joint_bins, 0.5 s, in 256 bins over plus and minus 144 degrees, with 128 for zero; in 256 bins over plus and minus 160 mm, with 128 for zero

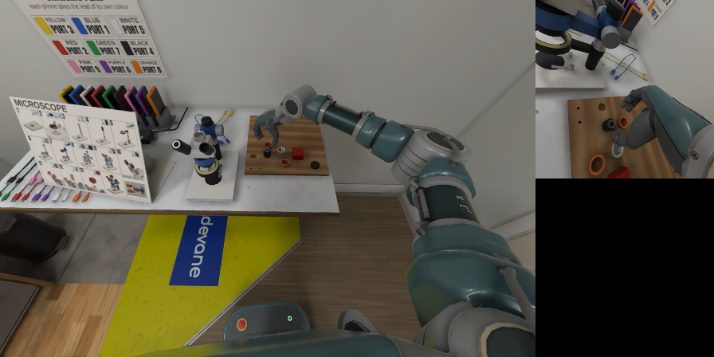R joints 72 34 -80 76 77 -49 -2, 660 -61 103, 0 1 -100, 73 68 1, 49, tips 15 15 124, 24 79 126, 7 79 125, -10 40 66, -21 39 60. Torso joints 667. Base. Head -6 55. Camera 125 -9 620, 57 -6 -82, -10 -99 0

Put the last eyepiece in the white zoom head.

127 127 128 126 129 128 126 130 128 128 128 128 128 128 128 128 128 128 128 128 128 128 128 128 128 128 128 128 128
